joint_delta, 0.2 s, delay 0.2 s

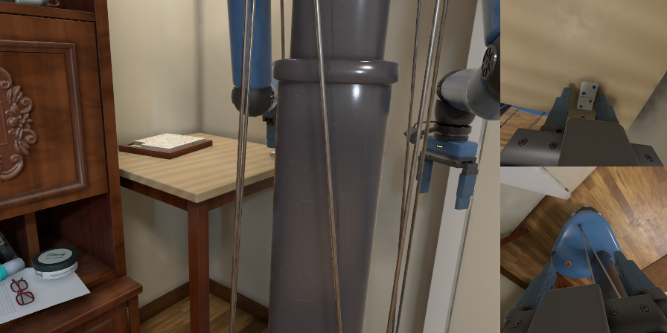R joints -4 -47 135 0 -88 54, 154 -210 814, 0 0 -100, -76 -65 0, 94. L joints 5 6 99 0 -106 70, 471 247 827, 0 0 -100, 96 -26 0, 41. Torso joints 694. Base. Camera -712 -74 1078, 91 31 -26, 33 -94 2

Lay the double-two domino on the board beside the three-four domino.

R502500500500500498500 L483504470504528518500 B500500500
